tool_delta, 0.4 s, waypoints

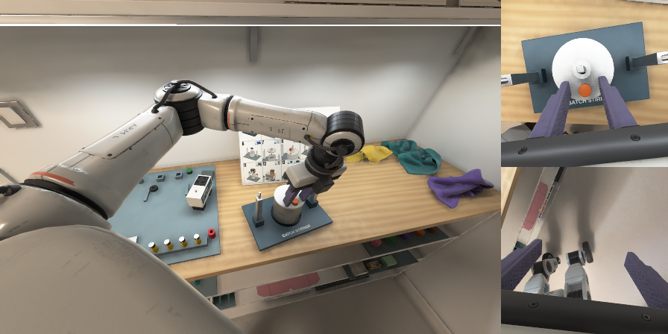R 393 236 6, 0 100 0, 53 0 -85, 128. L 132 390 318, -10 97 24, 94 0 35, 44. Base. Head 33 40. Camera 1364, 0 64 77, 100 0 0

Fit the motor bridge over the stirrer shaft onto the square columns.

R500500500 L506500501500500500511 B500500500
